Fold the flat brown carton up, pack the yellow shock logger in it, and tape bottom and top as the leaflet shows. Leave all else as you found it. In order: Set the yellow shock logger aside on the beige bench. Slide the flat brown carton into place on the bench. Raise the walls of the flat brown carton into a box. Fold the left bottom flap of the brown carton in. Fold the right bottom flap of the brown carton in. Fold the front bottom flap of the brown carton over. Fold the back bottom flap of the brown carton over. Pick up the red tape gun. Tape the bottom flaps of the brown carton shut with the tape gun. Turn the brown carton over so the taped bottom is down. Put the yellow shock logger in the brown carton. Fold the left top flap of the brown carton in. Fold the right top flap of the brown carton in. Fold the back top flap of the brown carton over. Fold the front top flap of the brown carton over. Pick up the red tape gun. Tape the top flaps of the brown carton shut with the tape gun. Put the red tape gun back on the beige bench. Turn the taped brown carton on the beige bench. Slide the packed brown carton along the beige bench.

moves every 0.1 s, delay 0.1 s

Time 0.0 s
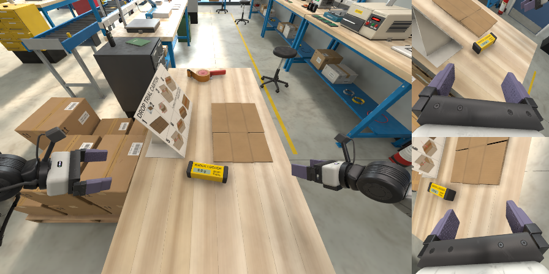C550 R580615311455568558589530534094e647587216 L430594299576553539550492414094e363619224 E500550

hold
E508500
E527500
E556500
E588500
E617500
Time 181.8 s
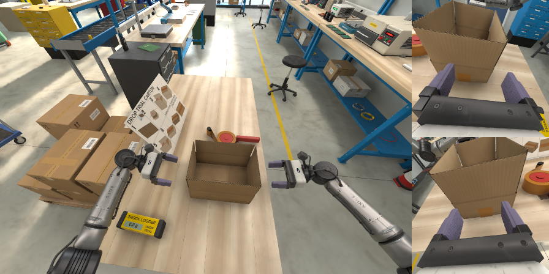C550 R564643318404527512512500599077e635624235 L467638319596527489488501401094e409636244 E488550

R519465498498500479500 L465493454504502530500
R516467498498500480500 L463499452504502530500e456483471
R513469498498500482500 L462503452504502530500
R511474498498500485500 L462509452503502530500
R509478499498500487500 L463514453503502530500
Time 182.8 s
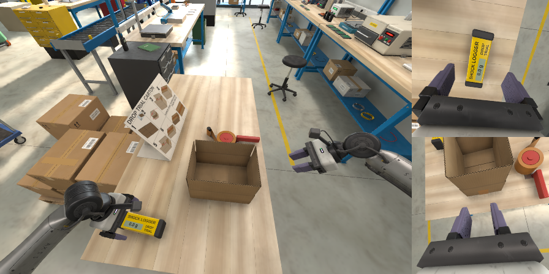C550 R576619316430571509512500599040e648589241 L434643277530595495481500402094e372620217 E488550

R500500500
hold
L500501500e496493501
Le489480503
Le486472505
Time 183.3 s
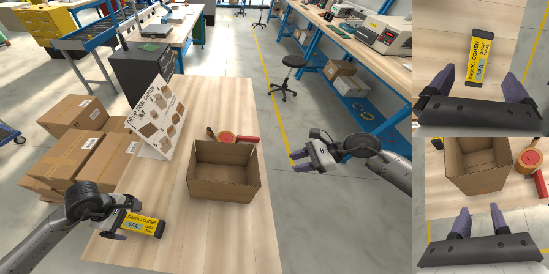C550 R576618316430571509512500599040e648589241 L434643276529596495481500402094e371619217 E488550

Le487471505
Le488471505
Le490472505
Le492473506
Le494475506
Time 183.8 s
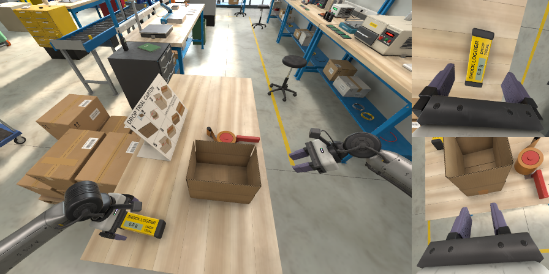C550 R576618316430571508512500599040e648589241 L433643276528596495481500402094e364604219 E488550

Le494475505
Le495474506
Le496475506
Le498476507
Le498474507
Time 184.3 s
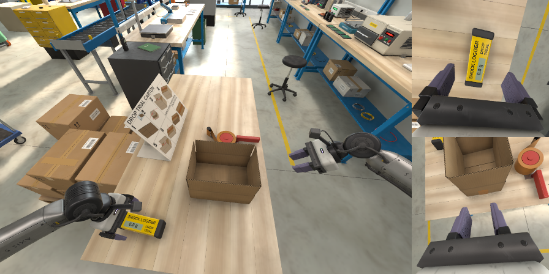C550 R576619316430571508512500599040e648589241 L433643276529596495481500402094e361590223 E488550

Le500475508
Le501476508
Le501477507
Le502476508
hold
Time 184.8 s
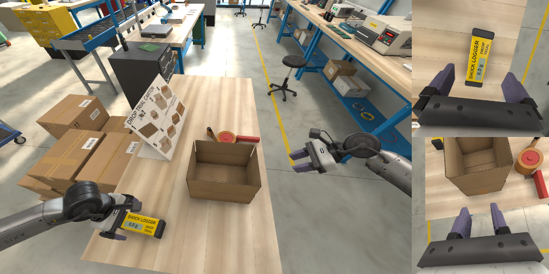C550 R576618316430571509512500599040e648589241 L433643276529596495481500402094e361577226 E488550

hold
hold
hold
L500503500500500500491
L501516500
L502531500
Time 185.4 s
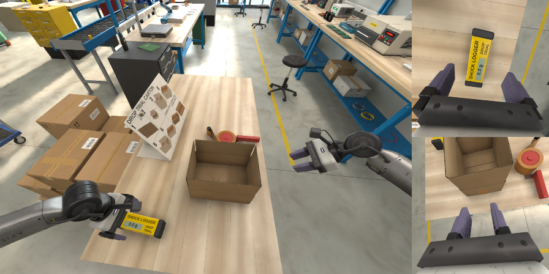C550 R576618316430571509512500599040e648589241 L433643276529596495481500402094e362573228 E488550

L503539500e506515510
L503538500
L503531500500500500500
L505523499
L505519499
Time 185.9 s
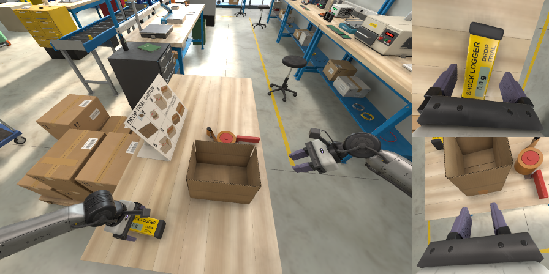C550 R576619316430571509512500599040e648589241 L435662276529596494481500402085e365581232 E488550

L505517499
L504511499
hold
hold
L499499500500500500461
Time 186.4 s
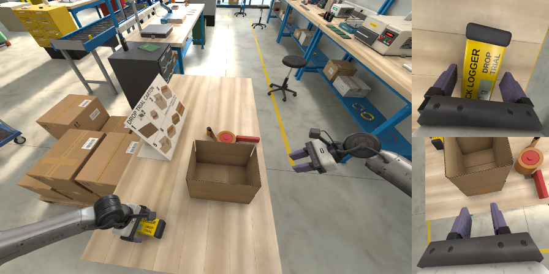C550 R576618316430571508512500599040e648589241 L437669276529596494481500402085e367586235 E488550

hold
L500500500
hold
hold
hold
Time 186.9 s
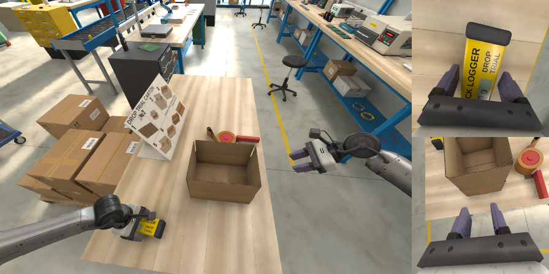C550 R576618316430571509512500599040e648589241 L437669276529596494481500402073e367586234 E488550

hold
hold
hold
hold
L500491500
L500480500
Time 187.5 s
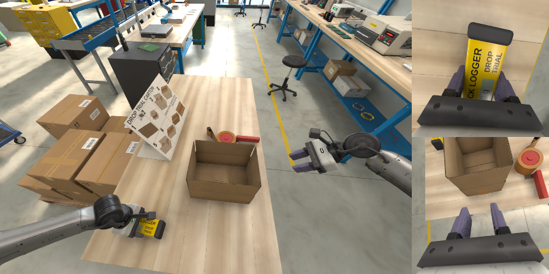C550 R576618316430571509512500599040e648589241 L437669276529596494481500402055e367586234 E488550

L501467502
L503458504e497477499
L509450507
L516445511500499500500
L524445516
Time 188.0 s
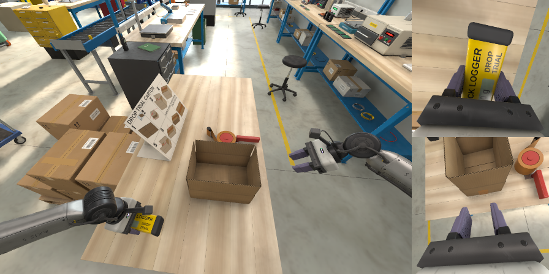C550 R576619316430571509512500599040e648589241 L439651277529596495481500402055e365577234 E488550

L531449519500499500500
L537455523500498500500e523477532
L540460525e530478536
L543465527500499500500e533480536
L545469528500499500500e537484536
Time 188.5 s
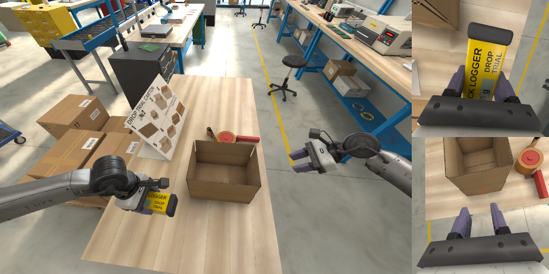C550 R576619316430571508512500599040e648589241 L456626288529596495484500401055e375565248 E488550

L548474530500498500500e540486535
L549478530e545488534
L550481530501499499500e546493531
L550484531501498499500e548495528
L551488532e552496526
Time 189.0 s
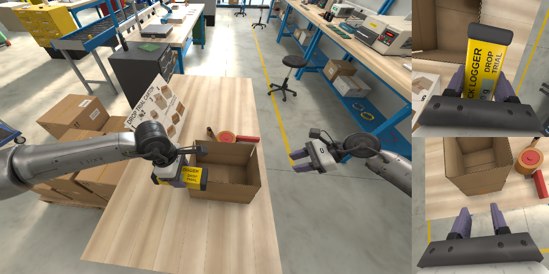C550 R576618316430571508512500599040e648589241 L482613303529596495487499401055e398558266 E488550

L551492533501498500500e554498523
L552496532e556503520
L550501531501499500500e556507516
L539507525500499500500e547509511
L526511518
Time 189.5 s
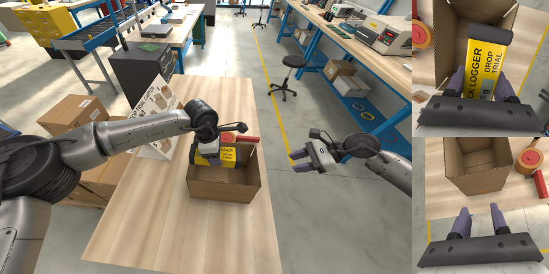C550 R576619316430571508512500599040e648589241 L510610320529596496489499401055e428559278 E488550

L512508509
L503503503
L498499502
hold
hold
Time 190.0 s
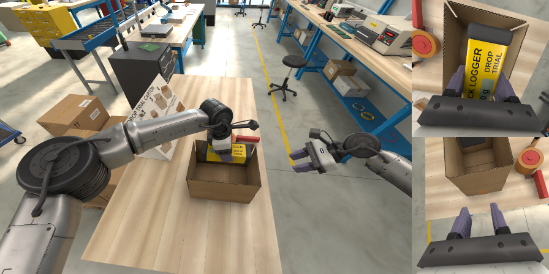C550 R576619316430571508512500599040e648589241 L518613324529596496490499401055e437562280 E488550

hold
hold
L500498501
hold
L500498501
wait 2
L500520505
L501543509
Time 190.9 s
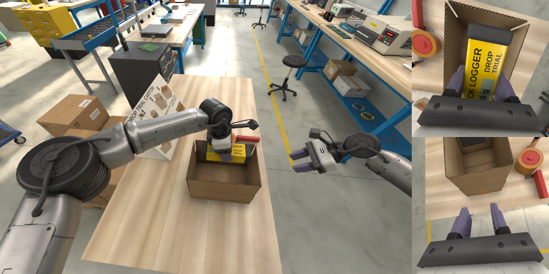C550 R576619316430571508512500599040e648589241 L517613325529596496490499401055e437562280 E488550

L501554506
L500552502
L499552500501500500500
L499552500
L500552500
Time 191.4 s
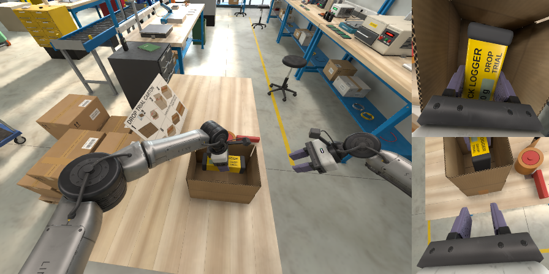C550 R576619316430571508512500599040e648589241 L518640327529596497490500401055e441578280 E488550

L500549500
L499537500
L500523500
L499515501
L500515501500500500525
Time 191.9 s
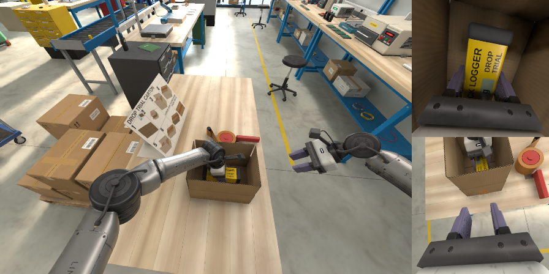C550 R576619316430571508512500599040e648589241 L518663327529596497490500401055e445592279 E488550

L500510500
hold
hold
hold
hold
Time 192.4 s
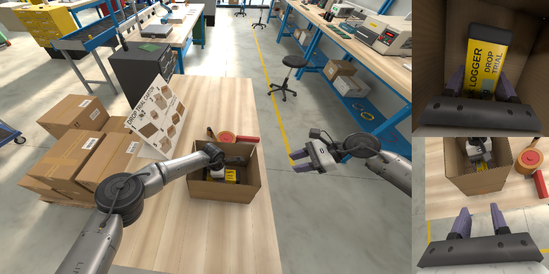C550 R576619316430571509512500599040e648589241 L518667327529596497490500401062e446595278 E488550

hold
hold
hold
hold
L500479500
L500458500
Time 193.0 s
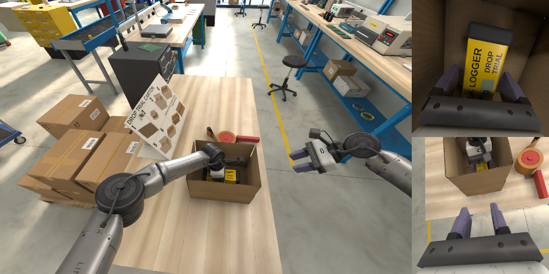C550 R576619316430571508512500599040e648589241 L518667327529596497490500401080e447595278 E488550

L499448502e489465507
L499450501
L501450500
L500451500499500500514
L498456501
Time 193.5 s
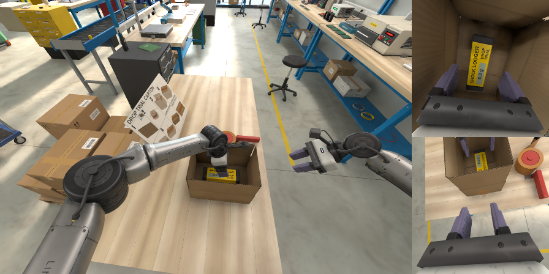C550 R576618316430571508512500599040e648589241 L518639327529596497490500401080e441578280 E488550

L494461502500499500500
L486464504499493501500
L477466507498485503500
L475473509498473505500
L475482509497464506500
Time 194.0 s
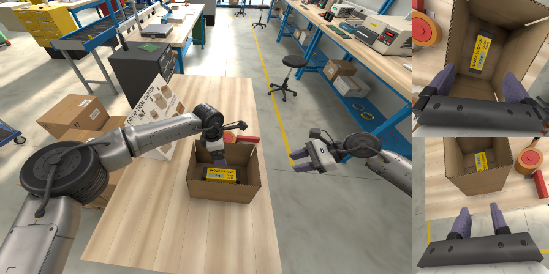C550 R576618316430571509512500599040e648589241 L510619329526596500506498400094e435565280 E488550

L476489508498459505500e489476495
L474493508499458504500e490476495
L473495509500458503500
L473498509501458502500
L473501509502458501500
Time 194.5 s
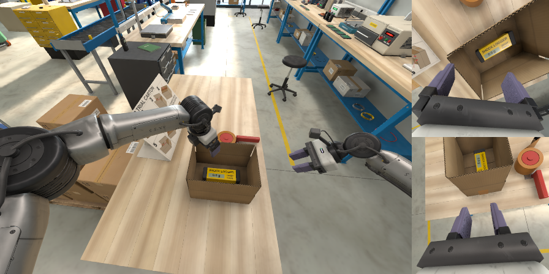C550 R576619316430571509512500599040e648589241 L496614334514598513574499433094e429553277 E488550

L475504508503459500500
L480506507503466499500
L487508504503475499500
L494505502502486500500
hold
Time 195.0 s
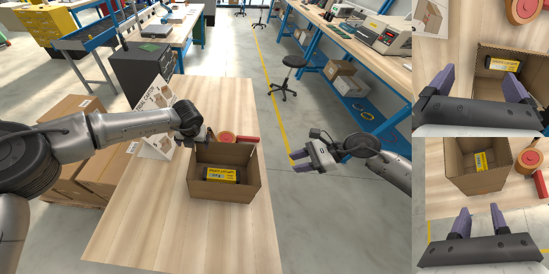C550 R576619316430571509512500599040e648589241 L486617338503597523599500488094e425548276 E488550

L500500501
hold
R500501500
R500504502
R498508504500499500500
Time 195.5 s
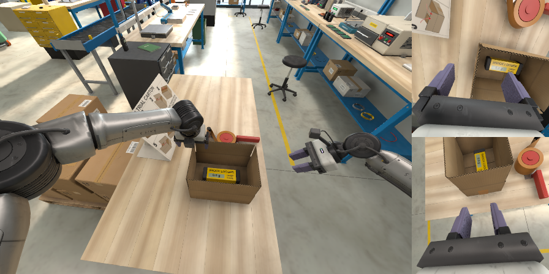C550 R576619316430571509512500599040e648589241 L486617338502597524599500490094e426548276 E488550

R490518506
R481526507
R477521505
R480510503
R489503502500500500500
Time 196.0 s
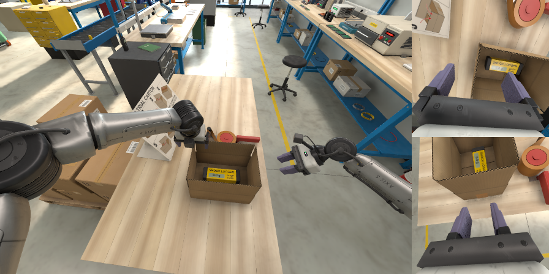C550 R569628319430571508511500599040e643600245 L486617338502597524599500490094e426548276 E488550

hold
R500500500
hold
R498500500500500501500 L501502499
R490505501500500505500 L506515499
R480510502501499509500 L512528498
